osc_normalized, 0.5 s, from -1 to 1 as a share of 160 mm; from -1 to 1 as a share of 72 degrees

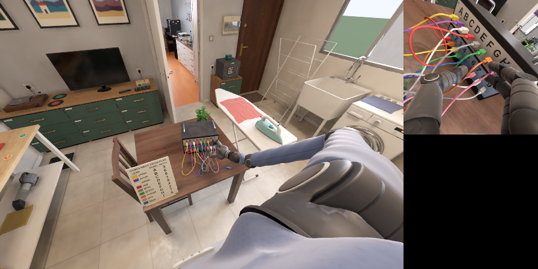R 717 -510 875, 89 18 -41, 38 -80 46, 40, tips 0 -18 176, 15 46 177, -15 42 177. Base. Camera 122 -55 1739, 61 -39 -69, -54 -84 0

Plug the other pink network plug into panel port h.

[0.020, -0.022, 0.003, 0.000, 0.000, 0.000, 0.38, 0.000, 0.000, 0.000, 0.000, -0.013, 0.010, 0.000, 0.051, -0.005, 0.000, 0.000, 0.000]
